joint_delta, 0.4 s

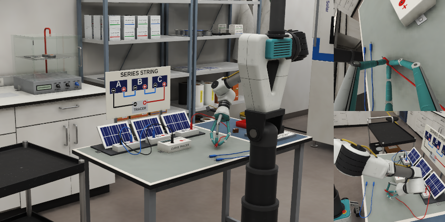R joints 75 52 -107 68 137 -76 61, 469 -308 26, -33 62 -71, 32 -63 -70, 9, tips 0 -17 198, 6 2 198, -8 3 199. Torso joints 467. Base. Camera -960 1460 687, 69 -69 -22, -70 -71 1

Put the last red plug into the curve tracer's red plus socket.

R546520499549496488546498t500500500i486498495m514498495
